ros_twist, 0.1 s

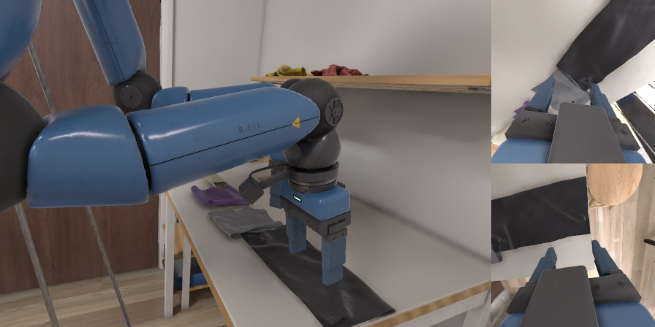R 405 -168 100, 20 0 -98, 2 -100 0, 70. L 489 52 105, 1 1 -100, -81 -59 -1, 70. Base. Camera 134 -460 336, 43 87 -25, 90 -42 8

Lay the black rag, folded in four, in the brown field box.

right_twist: {linear: {x: -0.001, y: 0.032, z: -0.016}, angular: {x: 0.00, y: 0.00, z: 0.00}}
right_gripper: {position: 0.070}
left_twist: {linear: {x: 0.027, y: -0.012, z: -0.006}, angular: {x: -0.01, y: -0.04, z: -0.66}}
left_gripper: {position: 0.070}
cmd_vel: {linear: {x: 0.000, y: 0.000}, angular: {z: 0.00}}
